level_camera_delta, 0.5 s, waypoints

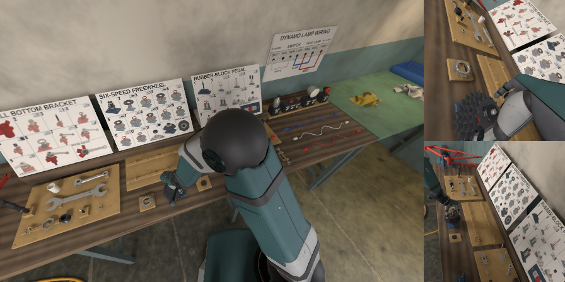R -179 717 334, 5 100 9, -83 -1 56, 53, tips 16 0 124, 15 93 125, 6 44 74. Base. Camera 796, 0 77 64, 100 0 0

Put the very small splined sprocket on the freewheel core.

R483498485506496508501t500500500i500500500m500500500 B500500500
